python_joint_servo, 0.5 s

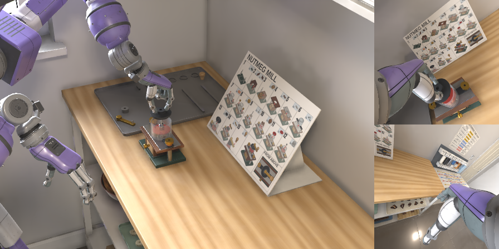R joints 96 51 -57 130 -121 100 -114, 457 -154 264, 0 0 -100, 100 0 0, 96, tips 15 -12 123, 21 106 124, 4 106 125, -13 107 122. L joints -5 129 -1 122 59 -49 113, 448 398 166, 1 -3 -100, -71 -71 1, 11, tips 15 -29 124, 15 -66 125, 6 -45 63, -10 -43 56. Torso joints 466. Base. Camera 1096 -1062 1120, -30 79 -54, 93 36 0
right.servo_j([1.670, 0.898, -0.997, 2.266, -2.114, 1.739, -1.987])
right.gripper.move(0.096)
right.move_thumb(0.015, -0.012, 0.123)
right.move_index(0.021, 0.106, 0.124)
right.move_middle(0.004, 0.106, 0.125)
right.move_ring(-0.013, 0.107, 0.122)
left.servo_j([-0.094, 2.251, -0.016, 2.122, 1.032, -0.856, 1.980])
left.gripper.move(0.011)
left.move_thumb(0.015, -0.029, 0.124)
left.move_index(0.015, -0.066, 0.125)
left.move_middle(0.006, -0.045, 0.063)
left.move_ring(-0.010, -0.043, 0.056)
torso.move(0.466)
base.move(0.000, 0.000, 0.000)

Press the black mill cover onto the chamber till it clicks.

left.servo_j([-0.167, 2.231, 0.016, 2.119, 0.966, -0.869, 2.034])
left.gripper.move(0.000)
left.move_thumb(0.014, -0.039, 0.122)
left.move_index(0.017, -0.057, 0.122)
left.move_middle(0.006, -0.044, 0.063)
